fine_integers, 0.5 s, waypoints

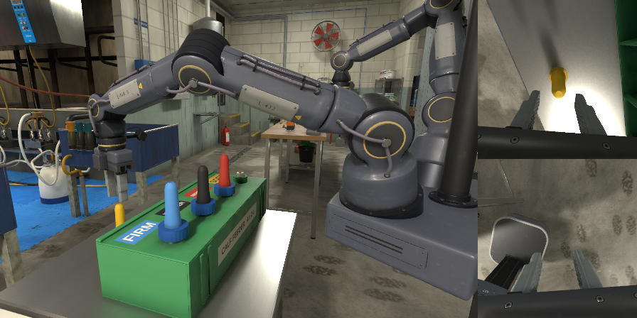R 422 -219 256, 1 0 -100, 41 -91 0, 42. L 539 552 117, 0 0 -100, -97 -22 0, 46. Base. Camera -215 736 382, 77 -59 -23, -61 -79 0
42199,-21872,25625,30729,6507,80,4198,53904,55185,11664,24542,-19545,-11,4648,0,0,0

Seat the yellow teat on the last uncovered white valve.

42212,-21889,25614,30738,6508,78,4198,53708,55095,5498,24549,-19586,34,4648,7,-4,-3
